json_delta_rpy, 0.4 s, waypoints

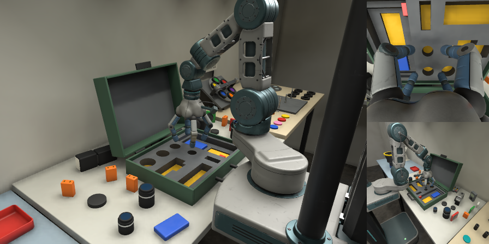R 431 -127 107, -1 -1 -100, 72 69 -1, 87, tips 0 -53 157, 53 0 157, 0 53 157, -53 0 157. Base. Camera -92 680 563, 53 -76 -38, -81 -58 4

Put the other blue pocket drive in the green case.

{"arm": {"position": {"x": -42.4, "y": 144.1, "z": 1.9}, "rotation": {"roll": 0.3, "pitch": 0.3, "yaw": 0.1}, "thumb": {"thumb_x": 0.0, "thumb_y": 0.3, "thumb_z": 0.0}, "index": {"index_x": -0.1, "index_y": 0.0, "index_z": 0.0}, "middle": {"middle_x": 0.0, "middle_y": -0.5, "middle_z": 0.0}, "ring": {"ring_x": 0.3, "ring_y": 0.0, "ring_z": 0.0}}, "base": {"forward": 0.1, "left": 0.0, "turn_left": 0.0}}
